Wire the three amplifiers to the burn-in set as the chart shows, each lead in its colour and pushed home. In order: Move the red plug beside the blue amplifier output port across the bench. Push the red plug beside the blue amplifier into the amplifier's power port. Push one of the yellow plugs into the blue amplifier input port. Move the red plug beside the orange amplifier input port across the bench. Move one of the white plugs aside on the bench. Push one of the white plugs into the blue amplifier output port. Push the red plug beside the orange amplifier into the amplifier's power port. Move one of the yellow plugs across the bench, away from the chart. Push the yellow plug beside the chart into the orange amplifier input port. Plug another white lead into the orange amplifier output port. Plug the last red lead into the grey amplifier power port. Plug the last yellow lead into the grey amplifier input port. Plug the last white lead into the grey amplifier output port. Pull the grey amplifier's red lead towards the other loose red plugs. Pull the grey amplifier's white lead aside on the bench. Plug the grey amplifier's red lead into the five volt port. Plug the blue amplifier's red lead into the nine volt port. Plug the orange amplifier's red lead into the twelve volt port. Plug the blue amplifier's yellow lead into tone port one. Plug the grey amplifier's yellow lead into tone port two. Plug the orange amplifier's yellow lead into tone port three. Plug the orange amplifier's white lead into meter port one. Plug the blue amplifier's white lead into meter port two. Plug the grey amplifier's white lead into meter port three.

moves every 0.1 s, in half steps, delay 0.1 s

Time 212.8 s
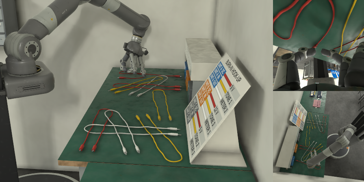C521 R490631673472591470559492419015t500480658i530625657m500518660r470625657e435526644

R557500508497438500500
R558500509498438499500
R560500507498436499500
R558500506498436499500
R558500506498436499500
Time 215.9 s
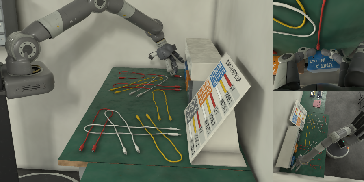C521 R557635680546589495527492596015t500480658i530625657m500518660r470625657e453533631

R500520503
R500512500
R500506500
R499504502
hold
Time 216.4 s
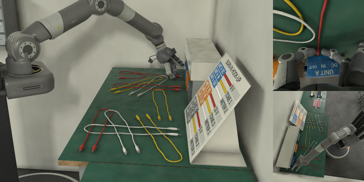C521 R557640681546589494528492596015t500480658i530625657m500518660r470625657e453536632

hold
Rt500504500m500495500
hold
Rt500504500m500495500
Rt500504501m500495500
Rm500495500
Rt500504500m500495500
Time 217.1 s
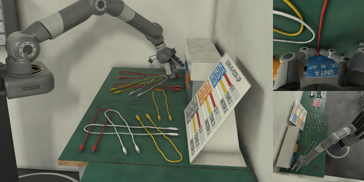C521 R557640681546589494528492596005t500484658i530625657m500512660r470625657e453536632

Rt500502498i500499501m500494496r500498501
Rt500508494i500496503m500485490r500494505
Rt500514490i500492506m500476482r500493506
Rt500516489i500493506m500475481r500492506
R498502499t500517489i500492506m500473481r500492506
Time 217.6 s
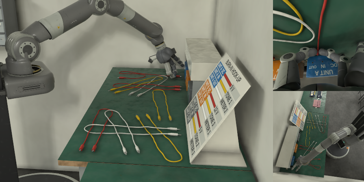C521 R557640681546589495528492596004t500484658i530621660m500511661r470620661e453536632

R498498499r500492506
R494492501i500492506r500492505
R490486500t500518488i500492506r500492505
R488482503i500492505m500475482r500492505
R489480504t500518487i500492505m500477484r500492505
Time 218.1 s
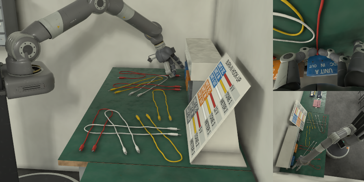C521 R556638681546589495528491596003t500483659i530613667m500509660r470608669e452534632

R490482503t500515490i500492505m500482489r500492504
R494484501t500511492i500492505m500488493r500491504
R497488500i500492505m500489494r500493503
R500496500i500495502r500495502
Ri500498501r500498501
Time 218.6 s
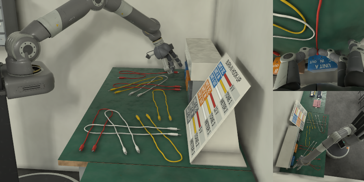C521 R553634682546589495528491596003t500483660i530600674m500509660r470595676e450530632

hold
Rt500510493i500498500r500501500
Ri500499500
Ri500498500
R500500503503500500500i500498501
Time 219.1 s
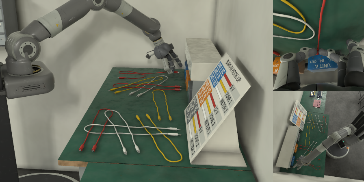C521 R554634682546589495528492596003t500484659i530596676m500510661r470594677e450530632

R501500506508498499500
R501500508515494496500
R499498512522492494500
R500498517529488492500t500510494m500486492
R502502521536486492500t500512492m500483489
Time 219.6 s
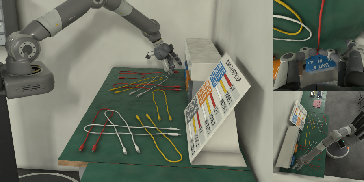C521 R554634684548587506524481595003t500484658i530594677m500511661r470594677e451527628

R505502524539488494500t500513491m500481487
R509502522538490493500t500515490m500478485
R508500519532490494500t500516489m500476483
R508502513525492496500t500518488m500474481
R507500508518494499500
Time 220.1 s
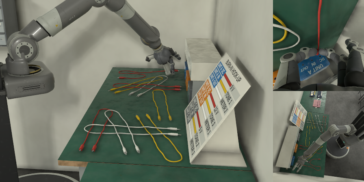C521 R555634691551577538512450586003t500484658i530594677m500511661r470594677e456524614

R502500507513496500500
Rt500516489m500476483
Rt500513491i500498501m500480487r500498501
R500500500t500510493i500496501m500485491r500496501
Rt500509494i500498501m500487492r500498501
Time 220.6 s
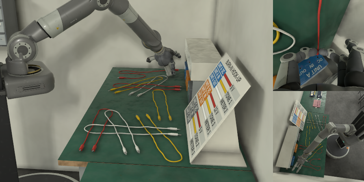C521 R556634693551573546510442581003t500484659i530594677m500511661r470594677e460526608

hold
Ri500502499r500502499
hold
hold
R506498499
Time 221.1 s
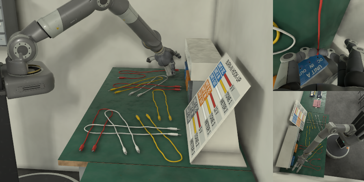C521 R556634693551573547510442581003t500484658i530593677m500511661r470593677e460526608

R510498500
R513498500498498499500
R511498498
R511500498
R511500498500498500500
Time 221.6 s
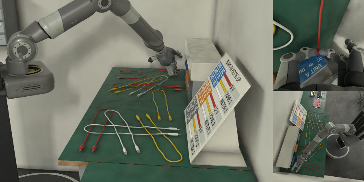C521 R559633692551573546508442581003t500484658i530593677m500511661r470593677e462528607

R510500500
R511498498
R510500500
R507502500
R504502501
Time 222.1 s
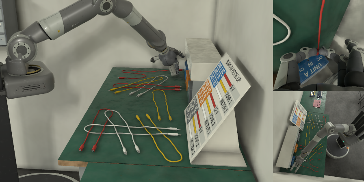C521 R562634692550573547508442581003t500484658i530593677m500511661r470593677e464530605

R504500501
R506500499
R506500499
R508498499t500510494i500501500m500484490r500501500
Rt500512493m500481488
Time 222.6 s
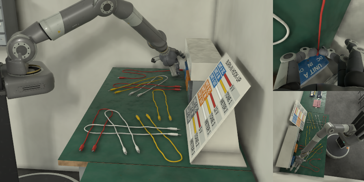C521 R563634693550573547508442581003t500484658i530593677m500511661r470593677e464532605

R507498498t500514491m500479485
R508498499t500515490m500476483
Rt500517489m500474481
Rm500473480
hold
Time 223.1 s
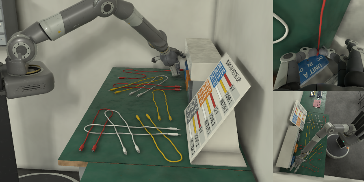C521 R563634693550573547508442581003t500484658i530594677m500511661r470594677e465532605

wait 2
R511498496
R514496495
R519496494
R522496494
R525496494
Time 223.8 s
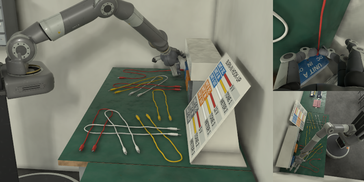C521 R564634692550573547508442581003t500484658i530594677m500511661r470594677e465533604

R521498496
R521496496
R517496498
R508498499
R501498498
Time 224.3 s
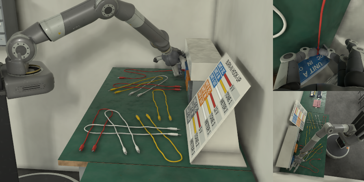C521 R565634692550573547508442581003t500484658i530594677m500511661r470594677e466534604

R500498500
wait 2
R501500498t500509495m500485491
Rt500501500m500499500
Rt500498500m500501500
R500500500t500497500m500503500
Rt500495500m500505500
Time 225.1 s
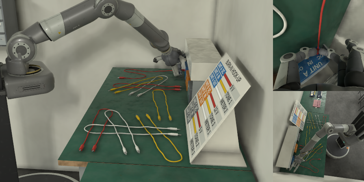C521 R565633692550573547508442581005t500483659i530594677m500511661r470594677e466533604

Rt500495500i500509496m500508500r500509496
Rt500498499i500517491m500505499r500517491
Ri500522486r500522486
Ri500519487r500519487
Ri500513490r500513490
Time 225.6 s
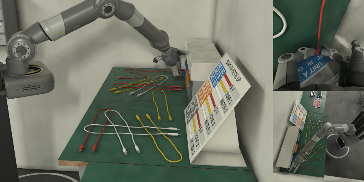C521 R565634692550573547508442581016t500479658i530613666m500518660r470613666e466533604

Ri500507494r500507494
Ri500503497r500504497
R494496498i500505496
R484492495
R468486493498502499500i500503497
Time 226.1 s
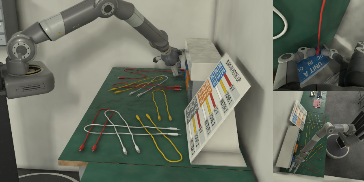C521 R564633692550573547508442581016t500479658i530623659m500518660r470624657e465533604

R453484492498504499500
R447488490497510500500
R453494482493520502500
R460492477492528504500
R462490477493530502500e421462581
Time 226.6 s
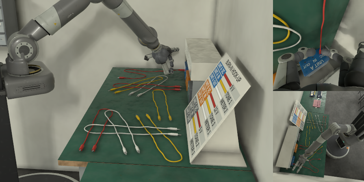C521 R552630688555574539517444581016t500479658i530624657m500518660r470624657e454519613

R462492474492532501500e421474581
R460496473490534503500
R459494474490536503500
R452496467489542504500e430494560
R438498459488552506500e432496554
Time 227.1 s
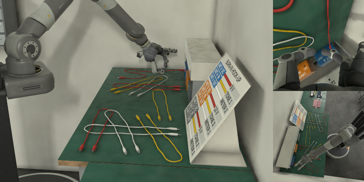C521 R541629680561578516544450575016t500479658i530624657m500518660r470624657e433512633

R430500453487560508500e433502552
R427502450487564510500
R428506449489564512500
R428506449490562513500
R426506449492562514500
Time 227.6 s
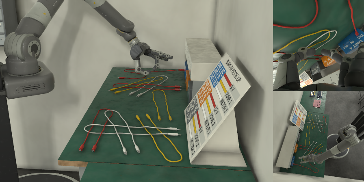C521 R522629665551583476582461542016t500479658i530624657m500518660r470624657e418511643

R427506447494564515500
R430508447496564515500
R431508445496562515500
R429508444498562516500
R429508444502564517500
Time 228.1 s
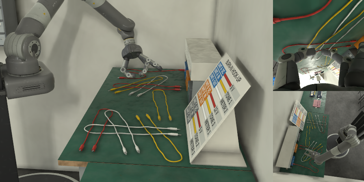C521 R501630649518586453596473488016t500479658i530624657m500518660r470624657e417513646

R431506443504562515500
R431504443504560515500
R435504446505558514500
R446504455507550510500
R454502461506540509500
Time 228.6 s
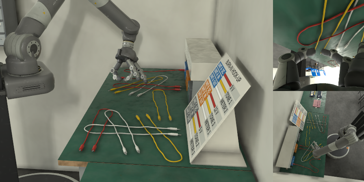C521 R482632634482588457576485437016t500479658i530624657m500518660r470624657e421510640

R464500471504532508500
R474500481504522505500
R484502488503512502500
R492500494502506501500
hold
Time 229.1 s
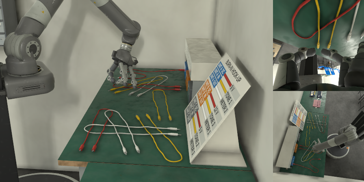C521 R474632628469589466561491421016t500479658i530624657m500518660r470624657e422506634

hold
hold
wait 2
R500508497
R498514496
R498520496
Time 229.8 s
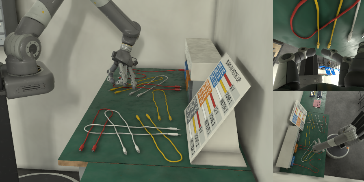C521 R474633627469589466560491421016t500479658i530624657m500518660r470624657e423506634

R498524496500498500500
R498524496
R500520497
R501512498
R500506500
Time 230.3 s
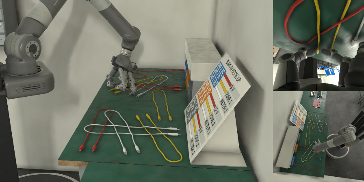C521 R473639627469589466561491421016t500479658i530624657m500518660r470624657e425509636

R500504500
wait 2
Rt500503501m500495500
Rt500504501
Rm500495500
R501502498t500504500m500495499
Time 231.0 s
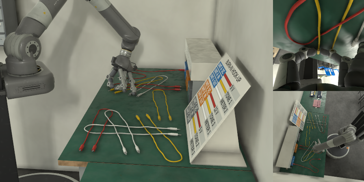C521 R473640627469589466561491421009t500482658i530624657m500514660r470624657e425509636

Rt500504500m500495500
Rt500504500m500495500
Rt500504500m500499500
Rt500502498i500499501m500495496r500499501
Rt500502498i500496504m500494496r500497503
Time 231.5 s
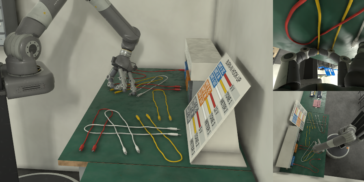C521 R473639627469589466561491421003t500485658i530624657m500511661r470624657e425509636

R501498498t500504498i500493506m500491496r500496504
R503494500t500505498i500494505m500491496
R508488503m500491495r500497503
R510484507t500506496i500495503m500490494r500496503
R511480508t500507496i500493505m500489494r500495504
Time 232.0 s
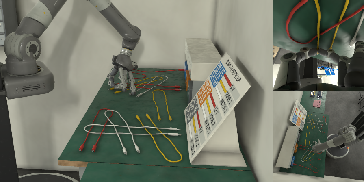C521 R474638627469589466561491421002t500484658i530618663m500510661r470620661e425509636

R508480506i500492505m500488493r500495504
R506484505t500508496i500492505r500497502
R503488502t500508495i500492505m500487492r500497502
R502494501t500509495i500492505r500497502
Ri500492505r500495503
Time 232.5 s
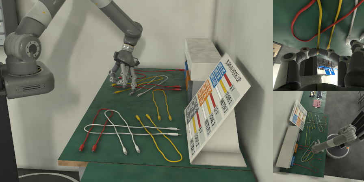C521 R476633629469589466561491421002t500484658i530606671m500510661r470611668e424508635

R500500500i500492504
Rr500495503
Ri500496502r500495503
hold
Rt500510494i500498501m500484490
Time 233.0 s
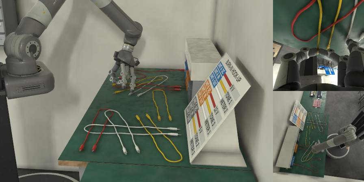C521 R476633629469589466561491421002t500485658i530597676m500510661r470604673e424508635

Rt500511493m500482488r500498501
R500500500500498500500t500512492m500481487
R500498503500490500500t500513492m500480487
R501496508500482500500i500501499m500479486
R503496512498474499500i500500499m500480487r500499500
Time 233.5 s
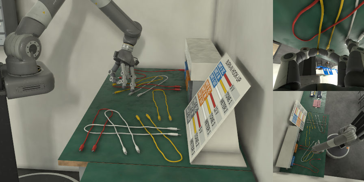C521 R476633629471589464565491425002t500485658i530595676m500510661r470601674e424508635

R505494514498464496500t500509495i500498501m500485491r500497501
R506492515498454493500
R511492518498446493500t500511493i500499501m500482489r500496501
R520492517498442493500t500513492m500480487r500496501
R528494516498438493500t500514491m500478485r500497501
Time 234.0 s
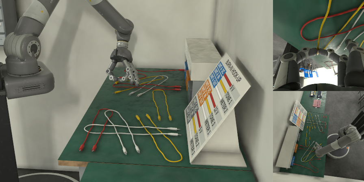C521 R479631633492589455590486458002t500485658i530594677m500510661r470596675e417505637

R534492515500438493500t500516490m500475483
R542494517500438493500t500517489m500474481
R554494521500438493500i500501500
R564494528503438492500t500517488m500473480
R571492536505436494500
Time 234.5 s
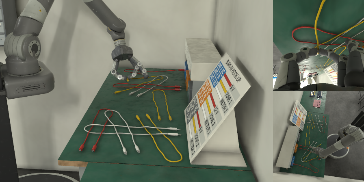C521 R492630639525588460597481517002t500485659i530595676m500510661r470594676e411501635

R578492543505438494500
R583494553506440492500
R583494563508440493500
R579492567506442495500
R576494572508444496500
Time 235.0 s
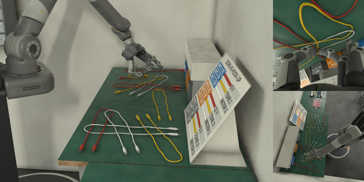C521 R514628654545588486570475567002t500485659i530595677m500510661r470594676e417500630

R574494578510444497500
R571494579510446497500
R567496581510448497500
R571498576508452499500
R579500557508460499500
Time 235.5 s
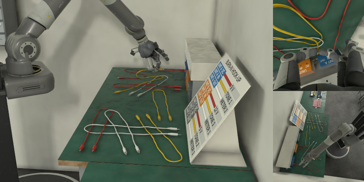C521 R534627677547587515527469591002t500485659i530595677m500510661r470594676e435506621

R583506533507474500500
R578514509506488499500
R565520497
R548526493
R532526494t500517489m500474481
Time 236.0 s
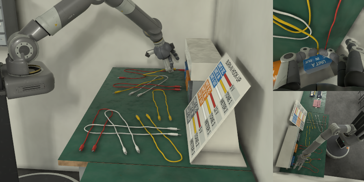C521 R554630684543586526511467594002t500485659i530595677m500510661r470594676e454521613

R518518496t500515490i500499500m500476483r500499501
R508508499t500512492i500498500m500481487r500497501
Rt500509494i500497501m500486491r500496502
Rr500499500
Ri500501500r500501500
